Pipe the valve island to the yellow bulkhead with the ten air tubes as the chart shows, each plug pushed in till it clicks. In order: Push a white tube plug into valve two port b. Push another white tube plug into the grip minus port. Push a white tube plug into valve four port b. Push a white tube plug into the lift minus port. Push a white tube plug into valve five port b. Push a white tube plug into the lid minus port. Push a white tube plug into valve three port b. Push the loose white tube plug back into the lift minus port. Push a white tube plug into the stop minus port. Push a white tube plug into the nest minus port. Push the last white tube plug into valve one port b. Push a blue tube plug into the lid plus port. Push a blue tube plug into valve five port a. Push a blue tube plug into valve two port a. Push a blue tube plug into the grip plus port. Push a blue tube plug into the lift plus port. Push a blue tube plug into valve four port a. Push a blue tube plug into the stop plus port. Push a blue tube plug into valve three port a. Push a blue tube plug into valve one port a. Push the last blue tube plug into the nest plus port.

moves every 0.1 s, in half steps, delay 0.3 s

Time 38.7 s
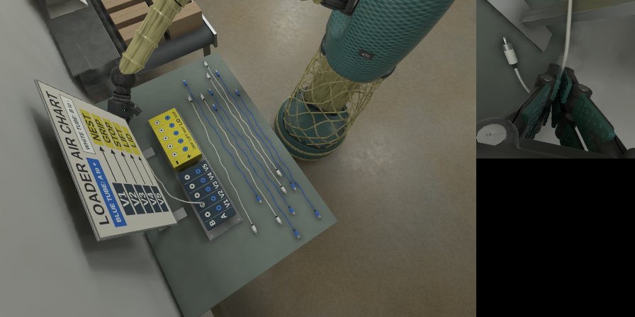C570 R387725355479563425448428454003e478633470

hold
R506494498
hold
hold
hold
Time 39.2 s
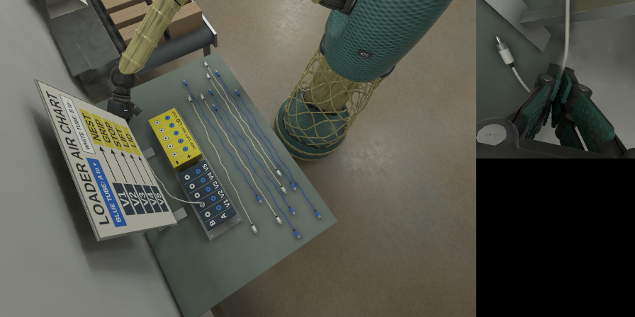C570 R387724355479563425449428454003e478632470

R503494507503502501500
R504488514506504500500
R507478521512510497500
R511472526516514497500
R518466532521520498500
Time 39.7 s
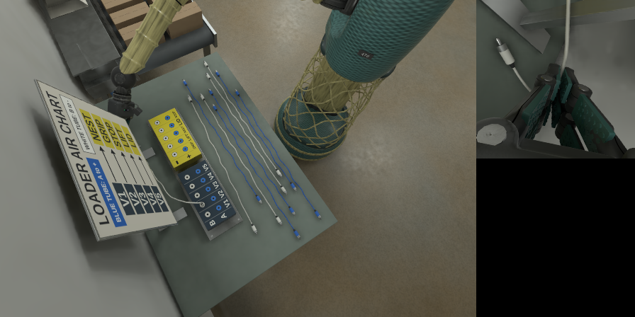C570 R388723355478564426449428453003e479631471

R519464535525524498500
R524462537528526499500
R528464536528528499500
R531468537527528502500
R533472536525528503500
